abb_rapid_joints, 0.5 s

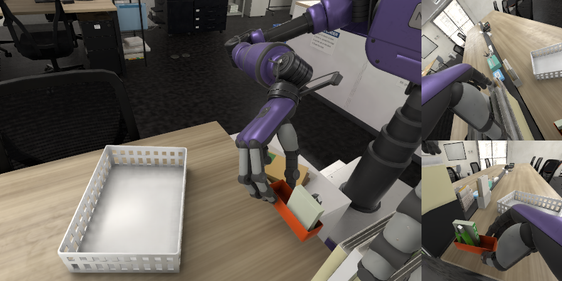R joints 64 35 -65 117 33 -66 96, 774 -12 86, 8 61 -79, 99 -12 0, 44, tips 26 44 217, 41 114 219, 10 115 219, -17 71 103, -38 71 93. L joints 96 32 -57 92 57 -99 48, 891 243 373, 0 0 -100, -100 0 0, 168, tips 26 19 216, 37 -182 218, 7 -183 219, -22 -184 213, -49 -181 180. Torso joints 313. Camera 1182 228 589, -46 -62 -63, -83 55 6
T_ROB_R: MoveAbsJ [64.1,35.2,-65.0,116.9,33.1,-65.7,95.6], vmax, fine, tool0;
T_ROB_R: g_MoveTo 44.3;
T_ROB_R: Set_thumb [26.4,44.1,217.2];
T_ROB_R: Set_index [41.3,114.4,219.4];
T_ROB_R: Set_middle [10.5,114.6,218.6];
T_ROB_R: Set_ring [-17.0,71.3,103.1];
T_ROB_R: Set_little [-37.6,71.3,93.4];
T_ROB_L: MoveAbsJ [96.3,31.5,-57.4,92.0,57.4,-99.4,48.1], vmax, fine, tool0;
T_ROB_L: g_MoveTo 168.0;
T_ROB_L: Set_thumb [26.4,18.5,216.2];
T_ROB_L: Set_index [36.8,-182.4,218.3];
T_ROB_L: Set_middle [7.0,-183.0,219.2];
T_ROB_L: Set_ring [-21.9,-183.9,212.8];
T_ROB_L: Set_little [-49.0,-180.8,180.0];
Set_torso [312.6];

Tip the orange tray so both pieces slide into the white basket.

T_ROB_R: MoveAbsJ [65.0,35.3,-64.9,117.0,34.3,-65.9,95.4], vmax, fine, tool0;
T_ROB_R: g_MoveTo 29.3;
T_ROB_R: Set_thumb [28.2,61.6,213.3];
T_ROB_R: Set_index [40.2,105.6,217.3];
T_ROB_R: Set_middle [10.1,106.0,215.8];
T_ROB_R: Set_ring [-17.2,73.5,99.1];
T_ROB_R: Set_little [-37.8,72.6,89.6];
